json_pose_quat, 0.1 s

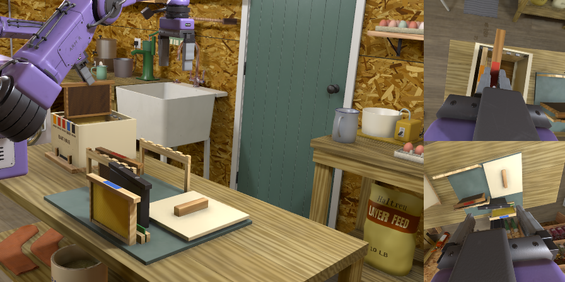R 583 -71 1302, 0 0 -100, 0 -100 0, 94. L 655 549 1162, 55 -2 -84, -3 -100 0, 20. Base. Camera -266 -1157 1464, 65 71 -26, 74 -67 5
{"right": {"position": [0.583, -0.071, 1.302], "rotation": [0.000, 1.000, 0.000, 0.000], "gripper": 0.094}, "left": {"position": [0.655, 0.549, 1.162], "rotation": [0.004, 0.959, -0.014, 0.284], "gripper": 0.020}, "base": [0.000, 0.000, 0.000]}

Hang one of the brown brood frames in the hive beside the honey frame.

{"left": {"position": [0.654, 0.550, 1.096], "rotation": [0.004, 0.958, -0.014, 0.285], "gripper": 0.000}}
